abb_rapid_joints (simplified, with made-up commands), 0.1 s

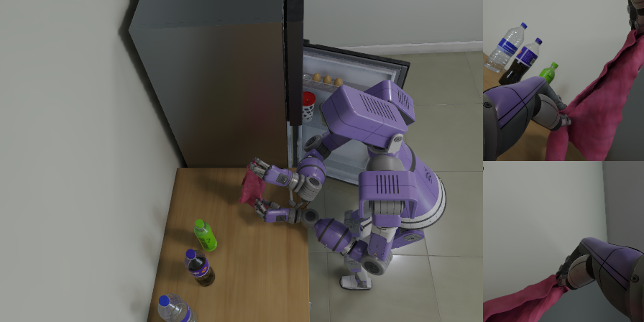R joints 65 -3 -70 106 -69 -86 21, 505 73 1207, 85 -53 -8, 37 47 80, 0, tips 15 39 125, 21 51 126, 9 53 127, -13 47 122. L joints 12 19 -25 113 110 26 -31, 504 95 969, 78 -61 -17, -62 -71 -33, 0, tips 15 -37 125, 21 -51 126, 4 -49 125, -12 -47 122. Torso joints 475. Camera 285 829 2410, 18 -53 -83, -98 -15 -12
T_ROB_R: MoveAbsJ [65.2,-3.4,-70.0,106.2,-68.7,-86.0,20.6], v10, fine, tool0;
T_ROB_R: g_MoveTo 0.0;
T_ROB_R: Set_thumb [14.7,39.0,125.2];
T_ROB_R: Set_index [21.3,50.6,125.7];
T_ROB_R: Set_middle [9.0,53.4,126.7];
T_ROB_R: Set_ring [-12.5,46.8,122.0];
T_ROB_L: MoveAbsJ [12.5,18.7,-24.6,113.0,110.1,26.3,-30.6], v10, fine, tool0;
T_ROB_L: g_MoveTo 0.0;
T_ROB_L: Set_thumb [15.3,-37.4,124.8];
T_ROB_L: Set_index [21.5,-50.9,125.8];
T_ROB_L: Set_middle [4.0,-49.0,125.1];
T_ROB_L: Set_ring [-12.4,-47.1,121.9];
Set_torso [475.4];

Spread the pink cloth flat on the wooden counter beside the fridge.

T_ROB_R: MoveAbsJ [68.1,-2.3,-71.1,107.0,-62.7,-86.9,26.6], v150, fine, tool0;
T_ROB_R: Set_thumb [21.5,84.1,98.7];
T_ROB_R: Set_index [18.1,23.6,110.8];
T_ROB_R: Set_middle [4.6,38.6,117.8];
T_ROB_L: MoveAbsJ [11.3,27.5,-20.1,114.8,112.6,22.8,-30.6], v400, fine, tool0;
T_ROB_L: Set_thumb [21.2,-80.9,99.2];
T_ROB_L: Set_index [17.8,-22.9,110.9];
T_ROB_L: Set_middle [5.2,-36.9,117.7];
T_ROB_L: Set_ring [-12.5,-47.0,121.9];
